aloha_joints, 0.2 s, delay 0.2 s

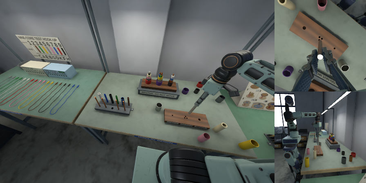R joints 88 68 106 116 -63 93 -18, 388 -166 1092, 1 1 -100, -76 65 0, 15. Torso joints 418. Base. Head 10 48. Camera -2 149 1553, 66 12 -74, 17 -98 0
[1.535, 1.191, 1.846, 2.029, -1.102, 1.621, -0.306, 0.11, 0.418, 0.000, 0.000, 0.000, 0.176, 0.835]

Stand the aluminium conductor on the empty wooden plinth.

[1.607, 1.253, 1.783, 1.901, -1.199, 1.651, -0.521, 0.06, 0.418, 0.000, 0.000, 0.000, 0.178, 0.834]
